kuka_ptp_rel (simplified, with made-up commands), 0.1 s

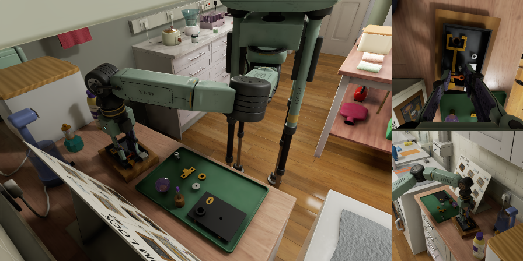R joints -7 104 85 89 76 95 22, 650 -345 65, 0 0 -100, -96 28 0, 30. Torso joints 553. Base. Camera 1054 85 549, -72 -33 -61, -38 93 -6

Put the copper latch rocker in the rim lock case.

PTP_REL {A1 -0.01, A2 -0.17, A3 0.16, A4 0.13, A5 0.17, A6 -0.19, A7 -0.06}
GRIP(27.5)
